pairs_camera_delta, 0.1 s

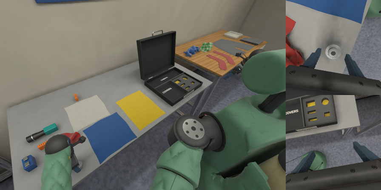R 661 -155 980, -32 43 84, 73 -45 51, 110. L -347 354 655, -4 72 69, 64 55 -54, 69. Base. Camera 772, 4 -72 -69

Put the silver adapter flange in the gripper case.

R: position x=+0 y=+0 z=+0 | L: position x=+0 y=+11 z=+11 rotation rx=+0.1 ry=-0.1 rz=+0.1
